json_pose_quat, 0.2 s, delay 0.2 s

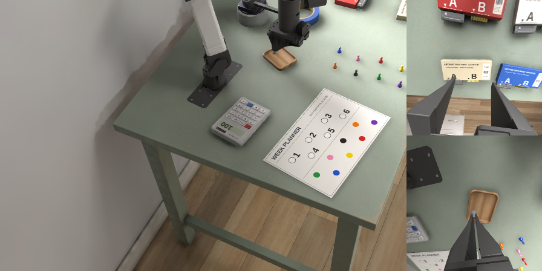R 171 -141 59, 1 -4 -100, 0 100 -4, 6. L 400 294 115, -4 1 -100, 0 100 1, 75. Camera 771 -1093 1087, -45 44 -78, 80 58 -13
{"right": {"position": [0.171, -0.141, 0.059], "rotation": [0.006, 0.000, 1.000, -0.020], "gripper": 0.006}, "left": {"position": [0.400, 0.294, 0.115], "rotation": [0.021, 0.002, -1.000, -0.005], "gripper": 0.075}}

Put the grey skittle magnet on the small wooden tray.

{"right": {"position": [0.170, -0.140, 0.053], "gripper": 0.002}}
